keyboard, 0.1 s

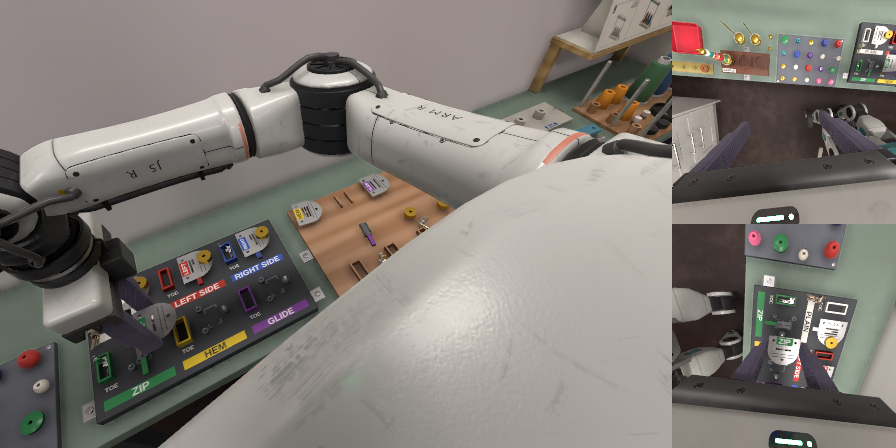R -266 443 170, 1 100 0, -49 0 87, 57. L -505 205 -144, 0 100 0, 74 0 67, 128. Base. Head -42 52. Camera 509, 0 79 61, 100 0 0

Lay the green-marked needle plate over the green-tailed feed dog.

R> a6 f8 s5 x5
